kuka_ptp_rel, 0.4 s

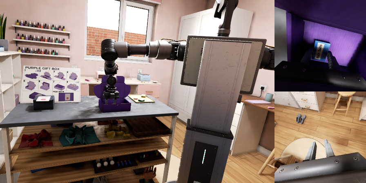R joints 92 14 -131 122 -77 -46 42, 471 -228 892, 54 -19 -82, -33 -94 1, 26. L joints 93 121 -128 102 -55 -10 112, 59 668 826, 2 2 -100, 68 -73 0, 47. Torso joints 784. Base. Camera -996 120 1238, 93 30 -23, 33 -94 9

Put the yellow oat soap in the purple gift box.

L: PTP_REL {A1 0.02, A2 0.04, A3 -0.10, A4 0.02, A5 0.07, A6 -0.03, A7 -0.04}
L: GRIP(59.9)
